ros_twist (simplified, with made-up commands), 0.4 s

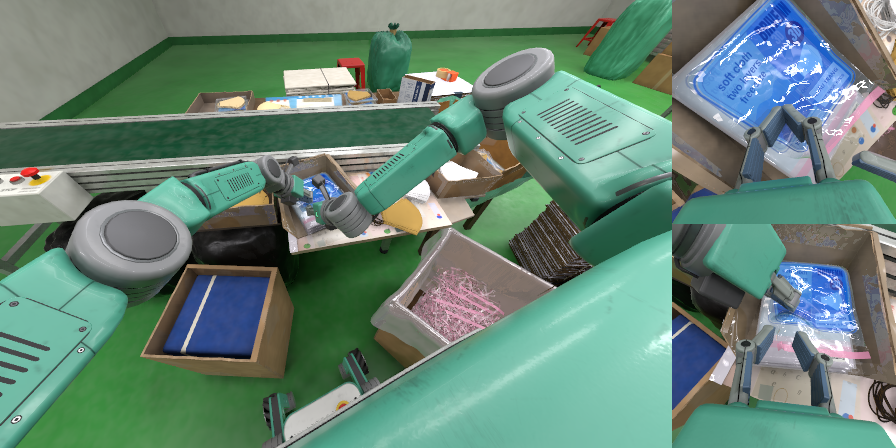R 558 -179 753, 79 6 -61, 0 -99 -10, 25. L 643 -182 713, 21 -56 -80, -56 -74 37, 0. Base. Head -25 50. Camera 113 -35 1233, 58 -27 -77, -42 -91 0

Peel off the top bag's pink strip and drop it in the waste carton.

right_twist: {linear: {x: 0.000, y: 0.002, z: -0.006}, angular: {x: -0.02, y: 0.01, z: 0.04}}
right_gripper: {position: 0.025}
left_twist: {linear: {x: 0.000, y: 0.000, z: 0.000}, angular: {x: 0.00, y: 0.00, z: 0.00}}
left_gripper: {position: 0.000}
cmd_vel: {linear: {x: 0.000, y: 0.000}, angular: {z: 0.000}}
head: {pan: 0.00, tilt: 0.00}
